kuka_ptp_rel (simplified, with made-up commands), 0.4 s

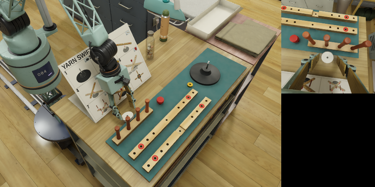R joints -8 36 115 -10 12 17, 803 93 76, 28 0 -96, 0 -100 0, 80. Torso joints 254. Base. Camera 1275 -308 995, -42 45 -79, 74 67 0

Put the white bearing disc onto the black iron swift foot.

PTP_REL {A1 -0.14, A2 1.16, A3 0.76, A4 -1.97, A5 -1.87, A6 2.14}
